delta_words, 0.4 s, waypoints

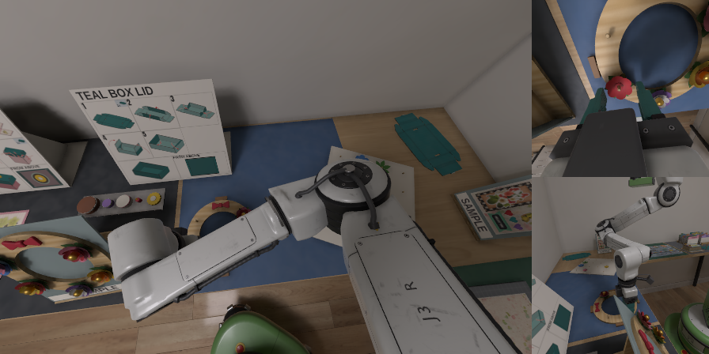R -204 533 15, 0 100 0, 99 0 13, 55. Base. Head 29 66. Camera 575, 0 91 41, 100 0 0

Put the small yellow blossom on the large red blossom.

R right 95 up 17 away 18 ccw 4 close 7 B500500500
